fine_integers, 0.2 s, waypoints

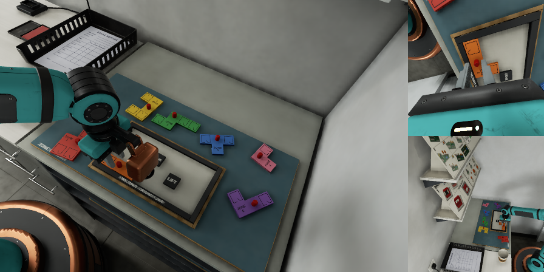R 488 -133 64, 0 0 -100, 98 20 0, 24. Camera 375 -462 614, 49 32 -81, 66 -74 11
48815,-13303,6429,-19910,-24296,65,2447

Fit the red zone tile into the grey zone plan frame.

48008,-9942,7828,-18050,-25699,68,2747
